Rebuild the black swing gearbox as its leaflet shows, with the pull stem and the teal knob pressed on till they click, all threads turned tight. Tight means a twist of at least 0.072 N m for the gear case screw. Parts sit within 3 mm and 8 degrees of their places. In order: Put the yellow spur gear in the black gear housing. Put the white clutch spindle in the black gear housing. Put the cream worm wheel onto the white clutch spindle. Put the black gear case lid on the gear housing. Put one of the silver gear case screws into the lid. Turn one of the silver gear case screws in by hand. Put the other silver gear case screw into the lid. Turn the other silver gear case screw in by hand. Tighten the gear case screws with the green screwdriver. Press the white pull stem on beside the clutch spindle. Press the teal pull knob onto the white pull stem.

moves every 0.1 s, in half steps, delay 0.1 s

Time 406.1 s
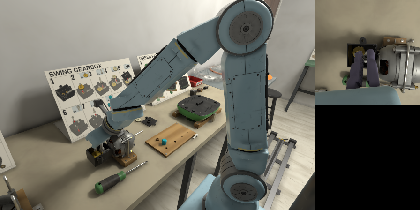C528 R462606371451582530551500586008e546509347

R500508500
R500510500
R500510500
hold
R502504499
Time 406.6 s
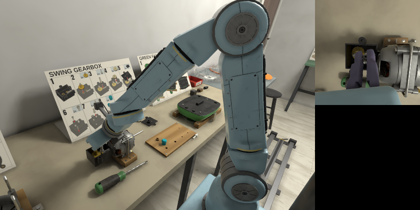C528 R462608371451582530551500586008e544509347

hold
hold
R501502502500500500517
R501500502
R503490500
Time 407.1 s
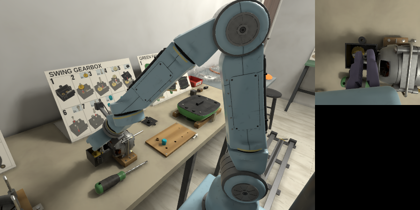C528 R462608371450581530551500586017e544509347

R506474501500502500500
R510450507500504500500
R516434518500506500500
R525444544499514498500
R534466569499522498500
